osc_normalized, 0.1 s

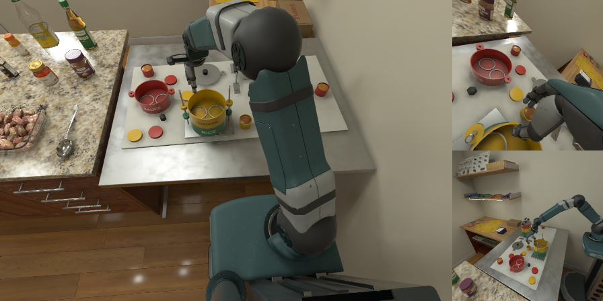R 613 251 165, -27 3 -96, 94 20 -26, 50, tips 15 15 125, 23 80 126, 6 80 126. Base. Head -4 62. Camera 4 168 764, 46 -3 -88, -7 -100 0

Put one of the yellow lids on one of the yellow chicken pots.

[-0.019, 0.146, -0.017, 0.002, -0.016, 0.083, -0.42, 0.000, 0.000, 0.000, 0.000, 0.000, 0.000, 0.000, 0.000, 0.000, 0.000, 0.000, 0.000, 0.000, 0.000]
